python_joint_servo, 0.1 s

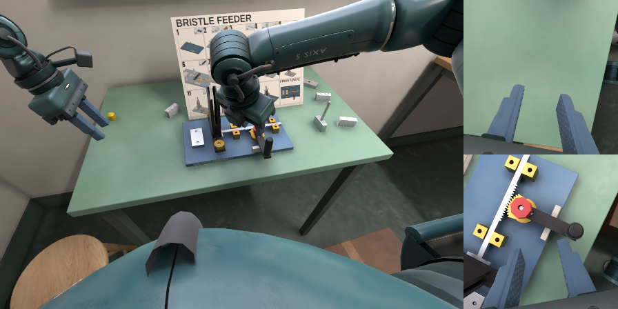R joints 107 29 -108 110 -97 91 133, 453 -142 927, 25 -31 -92, -80 -61 -2, 36. L joints 108 47 -111 88 -64 73 -56, 511 212 936, -1 -29 -96, -100 3 0, 36. Torso joints 333. Base. Head -12 50. Camera 105 -16 1257, 63 -13 -77, -21 -98 0
right.servo_j([1.868, 0.497, -1.880, 1.927, -1.696, 1.597, 2.323])
right.gripper.move(0.036)
left.servo_j([1.878, 0.818, -1.937, 1.539, -1.108, 1.271, -0.984])
left.gripper.move(0.036)
torso.move(0.333)
base.move(0.000, 0.000, 0.000)
head.move(-0.210, 0.871)

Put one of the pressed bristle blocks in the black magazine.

right.servo_j([1.898, 0.718, -1.841, 2.004, -1.612, 1.581, 2.167])
left.servo_j([1.807, 0.748, -1.912, 1.437, -1.084, 1.161, -0.891])
